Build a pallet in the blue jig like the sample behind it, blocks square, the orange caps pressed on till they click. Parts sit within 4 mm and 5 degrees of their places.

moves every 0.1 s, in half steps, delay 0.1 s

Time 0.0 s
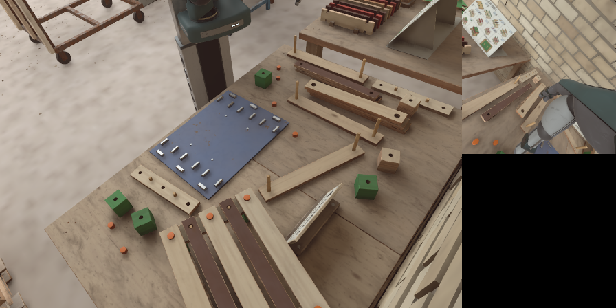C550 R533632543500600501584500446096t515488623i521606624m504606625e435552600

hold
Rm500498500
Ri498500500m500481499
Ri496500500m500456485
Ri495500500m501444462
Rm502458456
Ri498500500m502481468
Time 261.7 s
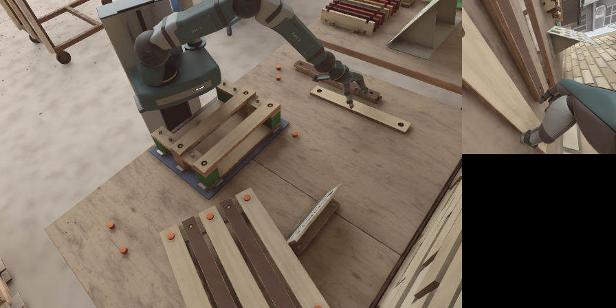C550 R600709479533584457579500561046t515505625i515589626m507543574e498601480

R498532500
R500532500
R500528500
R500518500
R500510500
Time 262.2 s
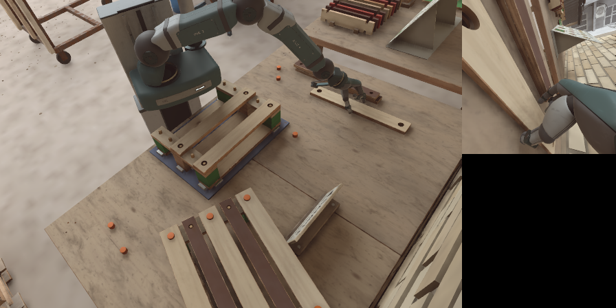C550 R600716479533584457579500561046t515505625i515589626m507543574e500607480

hold
hold
Rt500504500i500496500
Rt500510500i500490500
Rt500510500i500490500
Rt500510500i500490500
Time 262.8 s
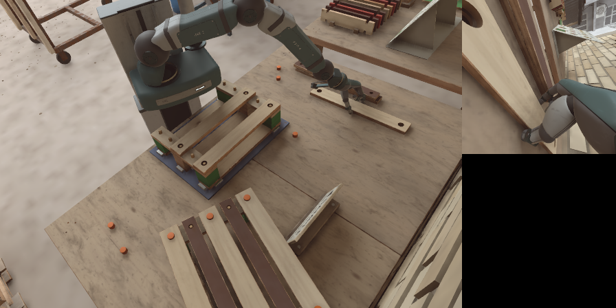C550 R600717479533584457579500561037t515511625i515582626m507543574e500608480

Rt500501500i500498500
Rt501509499i501490499m500500498
Rt502517498i502482497m500500497
R498500500t501519497i502480496m500500497
Rt501522496i502478495m500500497
Rt501523496m500500497
Rm500500497
Rm500500497
hold
R500496500i502478496m500500497
R500484500
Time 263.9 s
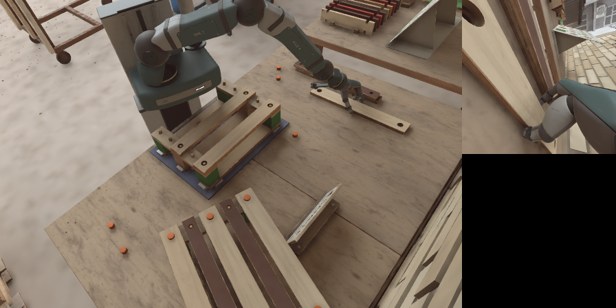C550 R600717479533584457579500561033t515513624i516579625m507544567e500608480

R498466498m500500497
R482448490500502498500
R462434479500504500500
R440428468500506500500m500501499
R427426461500506500500
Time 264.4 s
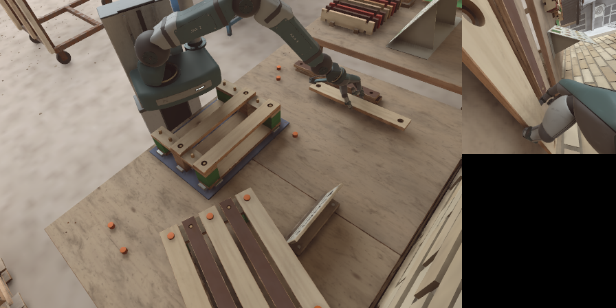C550 R596708477533584457580500560033t515513624i516579625m507544564e497598479

R421428458500508500500
R422426456500508502500
R422428456500508502500
R426432457500508502500
R440448464500508502500
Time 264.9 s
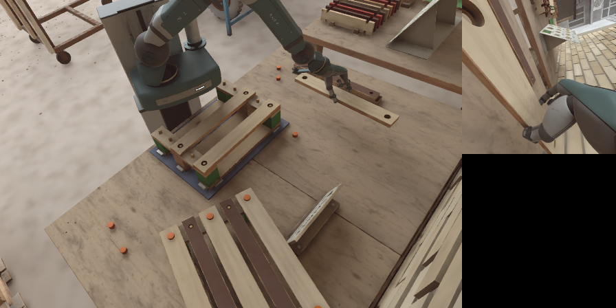C550 R577689467530584455584499555034t515513624i516579625m507545563e483575475

R459462474
R479482485
R493494494500502500500
hold
R500498498
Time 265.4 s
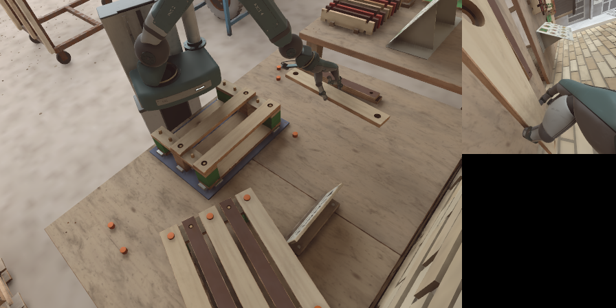C550 R568681461528584453586500551034t515513624i516579625m507545563e474567473

hold
hold
B499500498
B494500493
B488500485
B481500477
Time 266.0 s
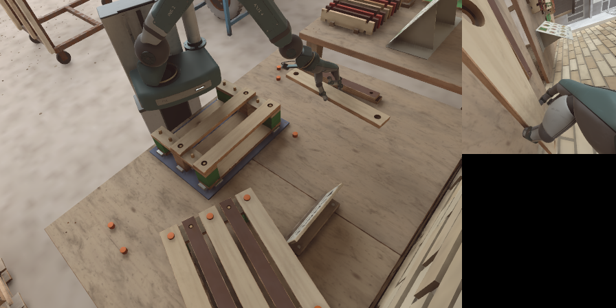C550 R568681460528584453586500551034t515513624i516579625m507545563e474567473

R498498502 B475501470
B469501463
R498498500 B463501457
R498498500 B457502450
R498498500 B452502441
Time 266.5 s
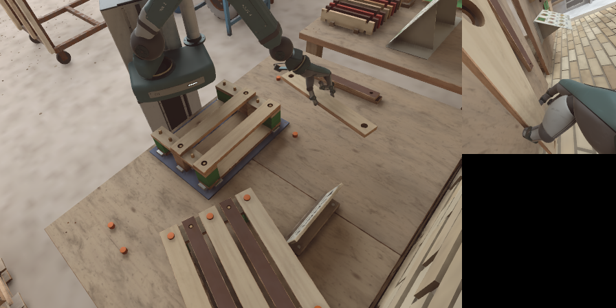C550 R558681455522584450592500540034t515513624i516579625m507545563e466567478

B447503435
Rt502522496 B443503431
R498498500 B440504426
B437504422
B434505417
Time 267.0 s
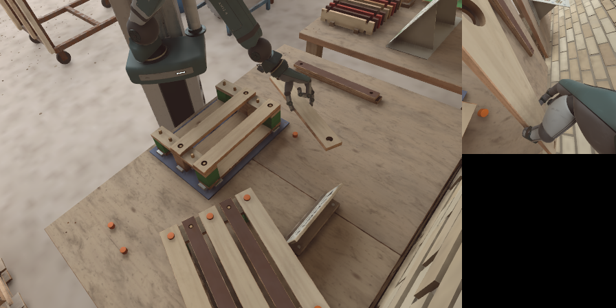C550 R537681448510584446599500517034t516513624i516579625m507545563e453567492

B432505416
B430506413
B429506414
B429506413
B430506415
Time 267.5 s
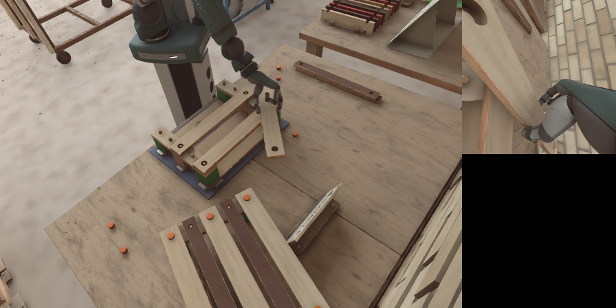C550 R507681446493584446599500486034t516513624i516579625m507545563e442567514

B431506415
B432506418
B434505421
B437505424
B441505428
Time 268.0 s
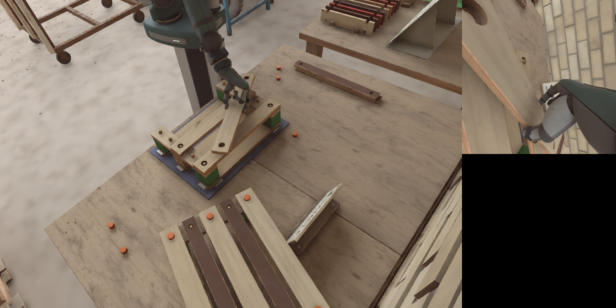C550 R480681454477584451590500457034t516513624i516579625m507545563e438567538

R498500498 B445504432
B449504439
B454503445
B459503452
R500500500 B465502460
